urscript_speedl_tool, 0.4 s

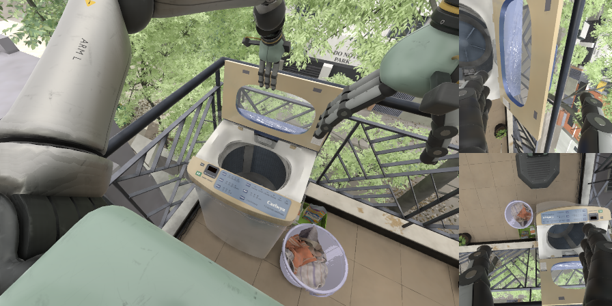R 221 208 203, 0 100 0, -88 0 47, 126, tips 0 -75 145, 23 74 147, 0 74 147, -23 74 147. L 163 325 671, 29 81 50, 38 -58 72, 126, tips 0 76 145, 23 -74 147, 0 -74 146, -23 -74 147. Camera 1610, 0 77 64, 100 0 0

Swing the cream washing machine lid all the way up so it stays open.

halt
